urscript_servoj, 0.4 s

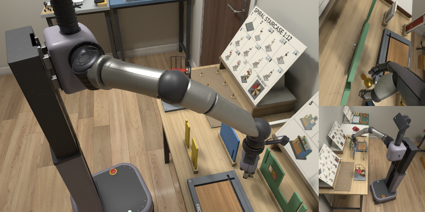R joints 109 56 15 57 139 55 -65, 471 -503 72, 44 38 -81, -63 -52 -58, 44, tips 13 11 105, 20 68 106, 5 68 105, -9 33 56. Torso joints 831. Base. Camera -18 -874 856, 29 68 -67, 90 -43 -5
servoj([1.9097, 0.9835, 0.2573, 0.9876, 2.4314, 0.9513, -1.1275])
rq_move(116)
set_thumb([0.013, 0.011, 0.105])
set_index([0.020, 0.068, 0.106])
set_middle([0.005, 0.068, 0.105])
set_ring([-0.009, 0.033, 0.056])
set_torso([0.831])
set_base([0.000, 0.000, 0.0000])

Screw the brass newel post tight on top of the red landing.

servoj([1.9083, 0.9832, 0.2584, 0.9869, 2.4315, 0.9501, -1.1278])
rq_move(154)
set_thumb([0.013, 0.016, 0.105])
set_index([0.020, 0.061, 0.106])
set_middle([0.005, 0.062, 0.105])
set_ring([-0.009, 0.034, 0.055])
set_base([0.000, 0.000, 0.0001])
